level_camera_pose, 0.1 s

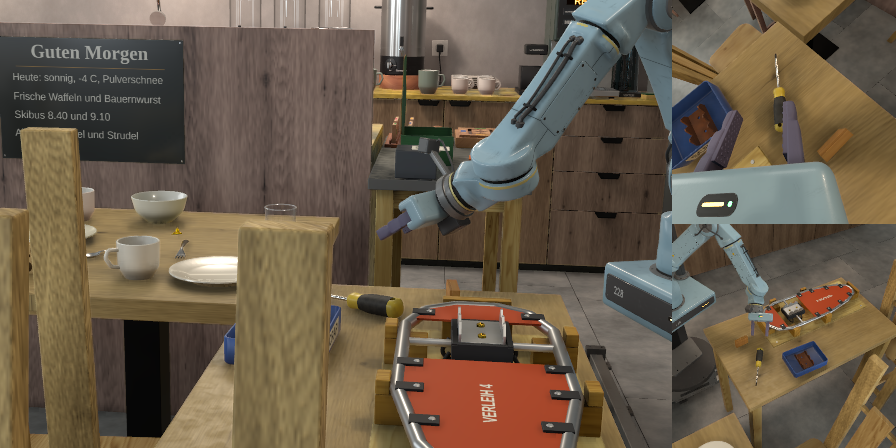R 113 315 1437, -64 56 52, 63 0 77, 50. Base. Camera 445, 0 21 98, 100 -2 0
R528579609436556552563500577050 B500500500

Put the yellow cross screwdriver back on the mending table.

done
